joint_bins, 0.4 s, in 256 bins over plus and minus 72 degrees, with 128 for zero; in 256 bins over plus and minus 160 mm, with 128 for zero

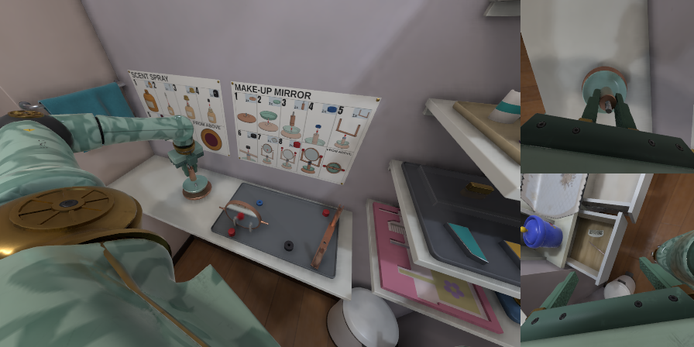R joints 109 21 -147 134 103 -88 86, 261 -271 954, -4 -54 -84, -75 57 -33, 110. L joints 70 97 -84 97 103 -85 118, 317 626 1004, 1 21 -98, 100 -2 1, 25. Torso joints 411. Base. Head 42 41. Camera 105 57 1457, 56 51 -65, 67 -74 0

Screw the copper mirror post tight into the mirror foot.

128 128 128 128 128 128 128 255 127 128 127 127 126 131 127 39 128 128 128 128 128 128
